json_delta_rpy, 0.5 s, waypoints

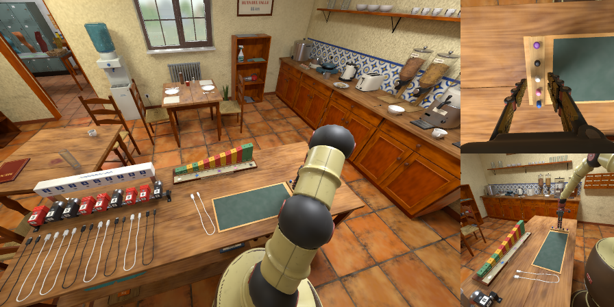R 256 -583 80, 0 0 -100, 38 92 0, 49. Base. Camera 40 133 947, 58 -45 -68, -61 -79 0

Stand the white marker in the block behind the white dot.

{"arm": {"position": {"x": 0.5, "y": 0.3, "z": -27.6}, "rotation": {"roll": -0.1, "pitch": -0.1, "yaw": 0.0}, "grip": 0.21}, "base": {"forward": 0.1, "left": 0.1, "turn_left": 0.0}}
